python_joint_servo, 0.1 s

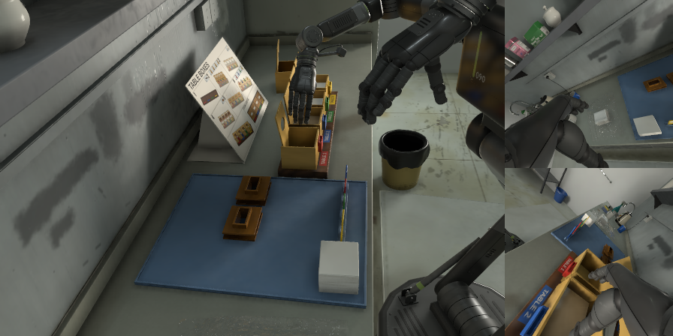R joints 62 83 -74 99 119 -54 -70, 398 -385 124, 10 0 -100, 36 93 3, 96, tips 15 -12 123, 21 101 126, 4 106 125, -12 106 121, -28 104 102. L joints 109 58 -62 104 84 -104 43, 432 290 474, 0 0 -100, -100 0 0, 96, tips 15 12 123, 21 -106 124, 4 -106 125, -13 -107 122, -28 -104 102. Torso joints 354. Base. Camera 732 864 793, -10 -83 -56, -98 18 -9
right.servo_j([1.085, 1.454, -1.300, 1.722, 2.083, -0.946, -1.215])
right.gripper.move(0.096)
right.move_thumb(0.015, -0.012, 0.123)
right.move_index(0.021, 0.101, 0.126)
right.move_middle(0.004, 0.106, 0.125)
right.move_ring(-0.012, 0.106, 0.121)
right.move_little(-0.028, 0.104, 0.102)
left.servo_j([1.911, 1.011, -1.088, 1.815, 1.459, -1.818, 0.749])
left.gripper.move(0.096)
left.move_thumb(0.015, 0.012, 0.123)
left.move_index(0.021, -0.106, 0.124)
left.move_middle(0.004, -0.106, 0.125)
left.move_ring(-0.013, -0.107, 0.122)
left.move_little(-0.028, -0.104, 0.102)
torso.move(0.354)
base.move(0.000, 0.000, 0.000)

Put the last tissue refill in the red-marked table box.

right.servo_j([1.193, 1.413, -1.437, 1.749, 2.048, -0.885, -1.156])
right.move_thumb(0.015, -0.011, 0.123)
right.move_index(0.021, 0.105, 0.124)
right.move_ring(-0.013, 0.106, 0.121)
right.move_little(-0.028, 0.104, 0.103)
left.servo_j([1.912, 1.010, -1.088, 1.814, 1.459, -1.819, 0.749])
